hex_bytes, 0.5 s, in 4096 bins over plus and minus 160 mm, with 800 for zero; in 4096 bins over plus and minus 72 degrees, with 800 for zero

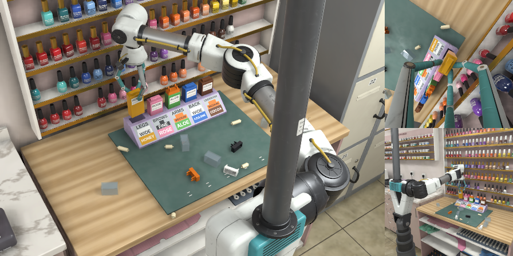R -158 1013 1251, -1 100 2, -55 -3 84, 21, tips 0 -24 199, 9 10 197, -8 10 197. Base. Camera 1192, 2 68 73, 100 -4 0

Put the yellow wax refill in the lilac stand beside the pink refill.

7F87FB90680680C80DF6C800800800800800800800800800800800800
